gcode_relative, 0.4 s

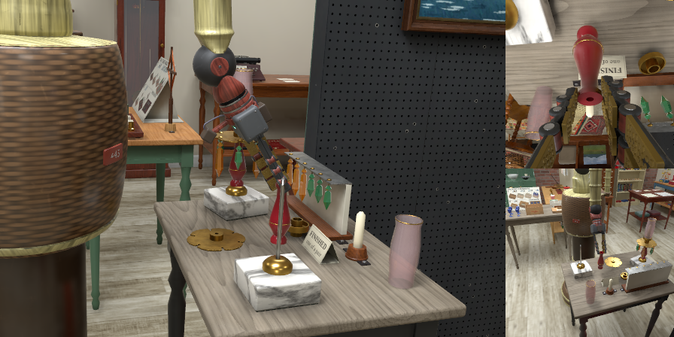R 439 267 186, 45 29 -85, -55 84 0, 28. Base. Camera 683 -865 524, -25 93 -26, 96 27 6

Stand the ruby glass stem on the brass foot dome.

G91 G1 X-2.4 Y-42.7 Z74.7 A0.0 B-0.1 C-4.5 S18.7
